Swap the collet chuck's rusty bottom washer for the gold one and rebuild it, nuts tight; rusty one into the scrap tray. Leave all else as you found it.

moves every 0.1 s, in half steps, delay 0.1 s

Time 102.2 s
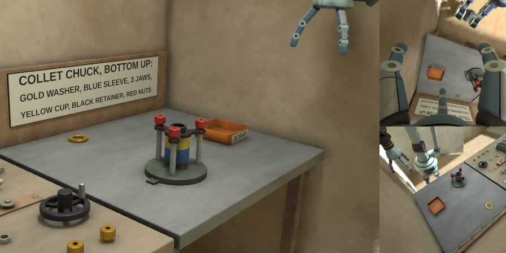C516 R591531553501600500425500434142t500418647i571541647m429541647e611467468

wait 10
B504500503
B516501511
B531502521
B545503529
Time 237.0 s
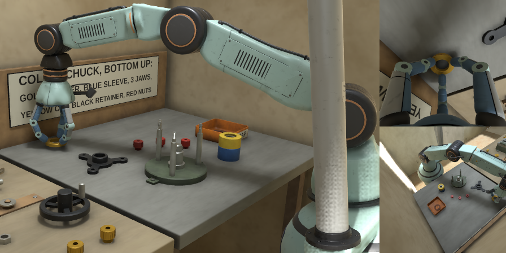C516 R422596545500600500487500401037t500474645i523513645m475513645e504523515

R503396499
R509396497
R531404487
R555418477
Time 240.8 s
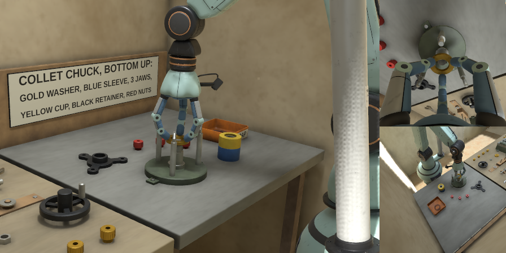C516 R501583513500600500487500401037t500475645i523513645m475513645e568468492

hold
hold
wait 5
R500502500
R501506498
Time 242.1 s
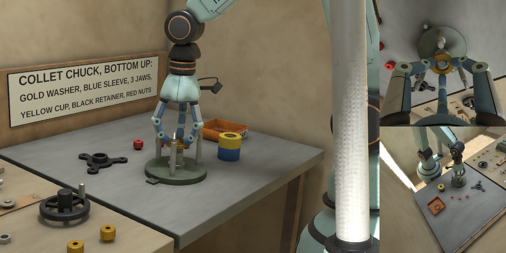C516 R501585513500600500487500401037t500474645i523513645m475513645e566469492

R500510500
R502510501
R502510501
R500510500
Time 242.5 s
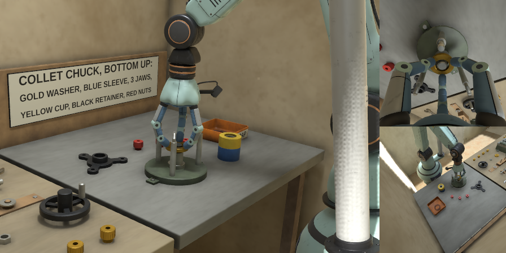C516 R501588513500600500487500401037t500474645i523513645m475513645e565469493

R500510500
R500510500
R500510500
R500510500
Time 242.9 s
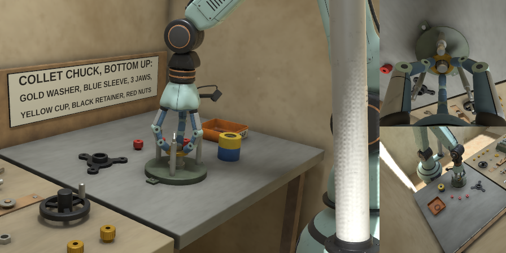C516 R501590513500600500487500401037t500474645i523513645m475513645e564470493

R500510500
R500510500
R500510500
R500510500
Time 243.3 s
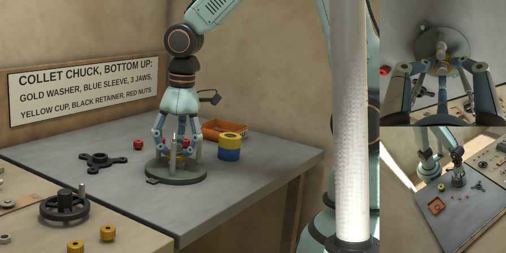C516 R501592513500600500487500401037t500474645i523513645m475513645e562470494

R500510500
R500510500
R500510500
R500512500
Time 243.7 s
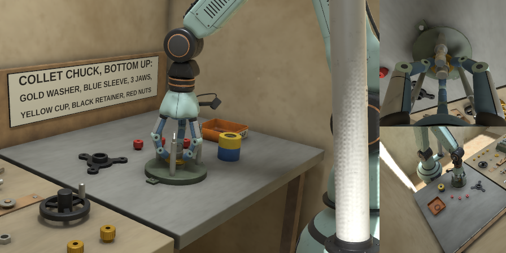C516 R501594513500600500487500401037t500475645i523513645m475513645e561471494

R500512500
R500510500
R500500500
hold
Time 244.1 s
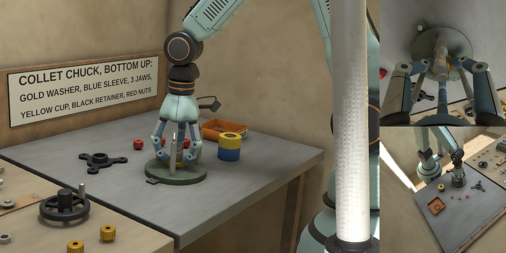C516 R501596513500600500487500401037t500474645i523513645m475513645e560471495

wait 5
Rt500507496i488493494m514493494
Rt500492500i505503500m497503500
Rt500482501i515509501m487509501
Rt500480502i518511502m484511502
Ri514509502
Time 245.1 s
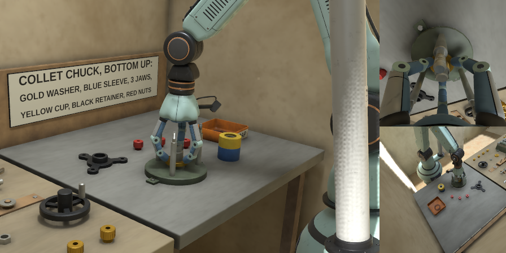C516 R501596513500600500487500401054t500463646i530517646m470517646e560471495

Rt500495501i506504501m494503501
Ri501501500
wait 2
R500494500
R500474500
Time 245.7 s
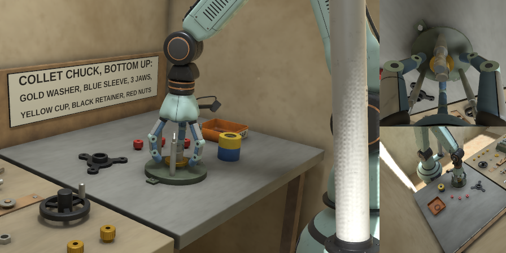C516 R501596513500600500487500401075t500455647i539522647m461522647e560471494

R500450500
R500426500
R500410500
R502404501
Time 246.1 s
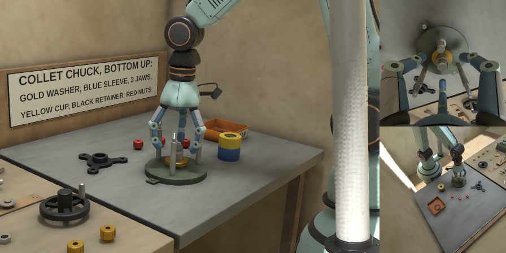C516 R501586513499600500487500401075t500455647i539522647m461522647e566469492

R510410507
R533436530
R556466553
R568488564
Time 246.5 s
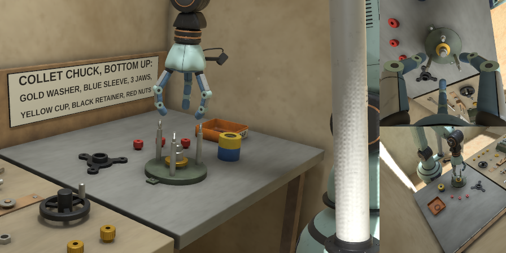C516 R504567516499600500487500401075t500455647i539522647m461522647e578466488

R571498566
R573502567
R571504569
R571512569
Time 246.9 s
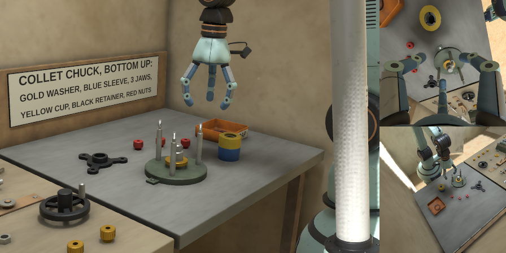C516 R520565530499600499487499401075t500455647i539522647m461522647e583465484

R566526563
R547554545
R526576525
R512574511
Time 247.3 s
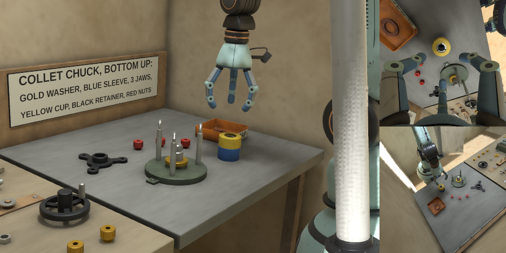C516 R533572543499600499487499401075t500455647i539522647m461522647e581465485

R505556503
R502530501
hold
hold
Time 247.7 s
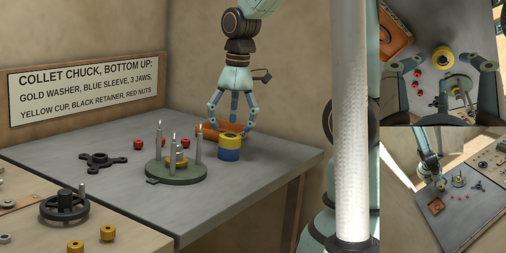C516 R535584545500600499487499401075t500455647i539522647m461522647e576466491

hold
hold
R499526497500498500500
R499550497
R498560499500498500500
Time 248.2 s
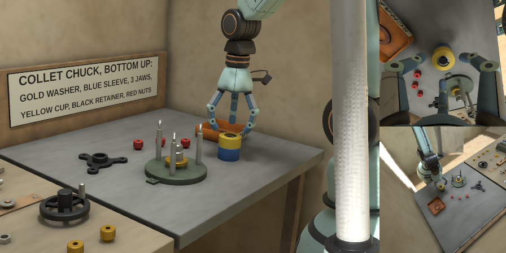C516 R535586544500600500487500401075t500455647i539522647m461522647e575467492

R500558500500496500500
R500548500
R500536500502498501500
R500518500
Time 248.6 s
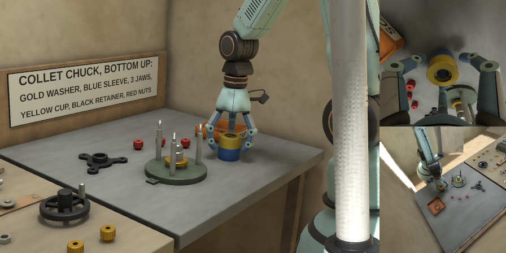C516 R535598544500600499489499401075t500455647i539522647m461522647e569469499

hold
hold
Rt500506500i495497500m506497500
Rt500512500i490494500m511494500
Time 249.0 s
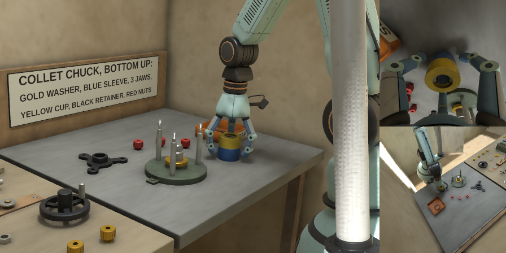C516 R535600544500600500490500401074t500455647i539522647m461522647e568470500

Rt500513500i489494500m511494500
Rt500504499i496498499m505497499
Rt500511497i486492496m515492495
Rt500520492i475485489m526485488
Rt500527489i468481483m533481482
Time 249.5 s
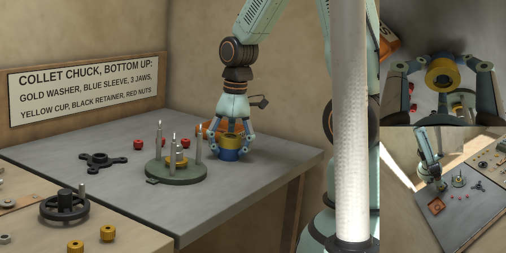C516 R535600544500600500490500401053t500466646i530517646m470517647e568470500

hold
hold
R500486500m532482483
R500470500
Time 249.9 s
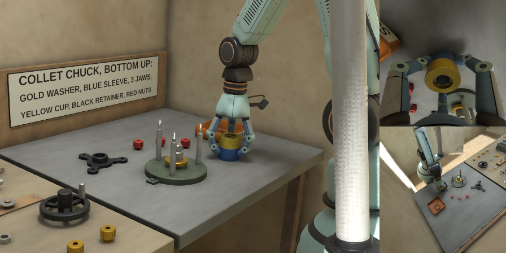C516 R535600544500600500490500401051t500467646i529517646m471517646e568470501

R500446500
R501420498
R501402498
R500394500
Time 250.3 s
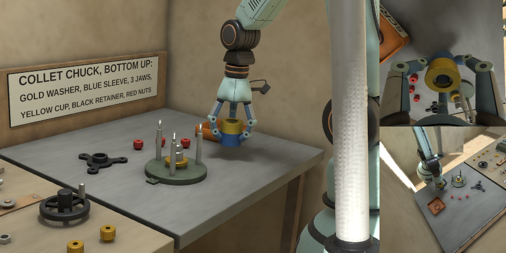C516 R535588544500600500490500401051t500467646i530517646m471517646e573467494

R493394495
R485400487498502499500
R464424468
R443450448
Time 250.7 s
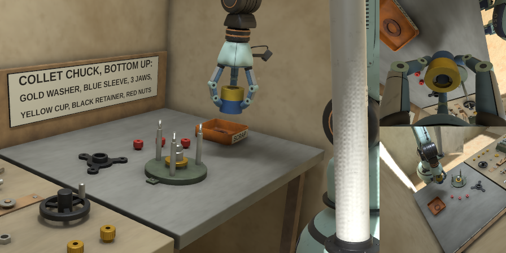C516 R532567542500600500489500401051t500467646i530516646m471517646e582465483

R430474437
R426490431500502500500
R424498430
R426500431499502502500t500525490i468483484
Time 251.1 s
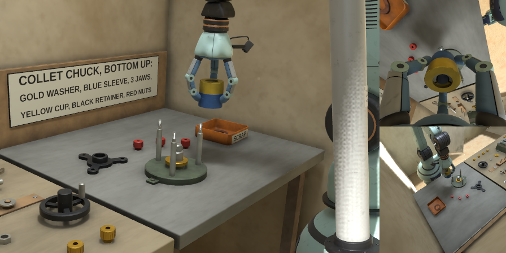C516 R517562528501600501488501401051t500467646i530517646m471517646e584464484

R426504431
R432514440
R456546462
R481574482
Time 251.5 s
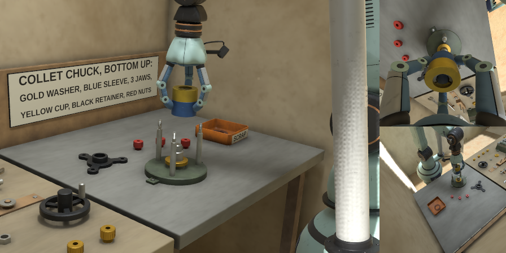C516 R501568514501600501487501401051t500467646i529517646m471517646e575466489

R496572495
R500554500
R502526501
hold
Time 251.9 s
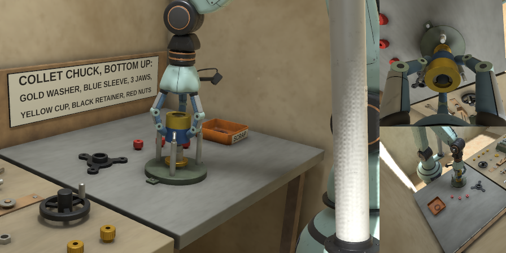C516 R501581514500600500487500401051t500467646i529517646m471517646e569468491

hold
R503496499
R502500501500502500500
R500504500500504500500
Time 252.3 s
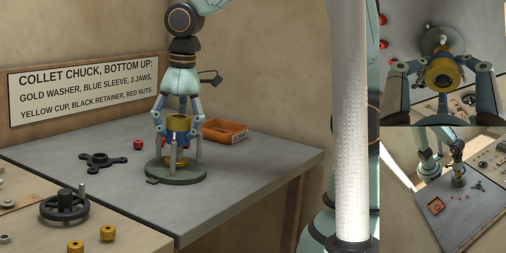C516 R501581514500600500487500401051t500467646i529517646m471517646e569468491

R500506500500504500500
R500506500
R502504501
R500504500
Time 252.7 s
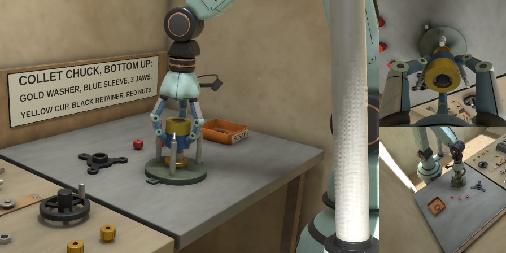C516 R501584514500600500485500401051t500467646i529517646m471517646e567468492

R500504500
R500504500
R500504500
R500504500i468483483m530481483
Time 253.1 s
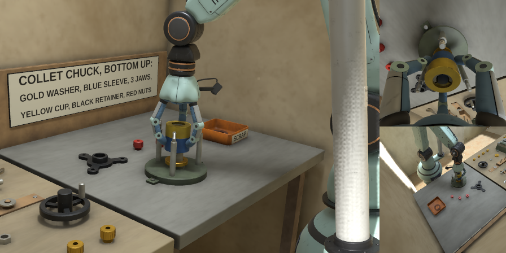C516 R501586514500600500485500401051t500467646i529517646m471517646e566469492

R502504501
R503506499
R501506498
R500504500
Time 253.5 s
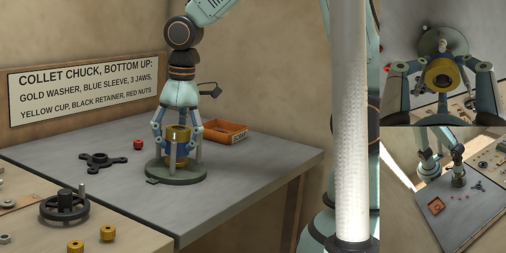C516 R501588514500600500485500401051t500467646i529517646m471517646e565469493

R500504500
R500504500
R500504500
R500504500
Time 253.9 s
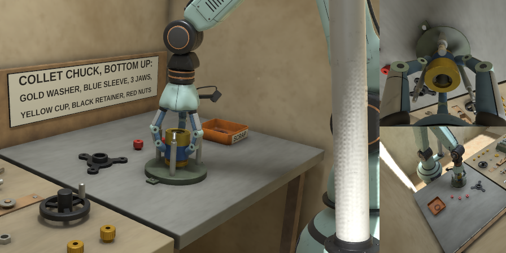C516 R501590514500600500485500401051t500467646i529517646m471517646e563470493

R500506500
R500506500
R500504500
R500506500
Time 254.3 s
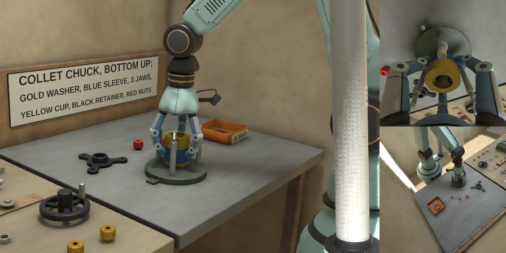C516 R501592514500600501485500401051t500467646i529517646m471517646e562470494

R500494500
hold
hold
hold
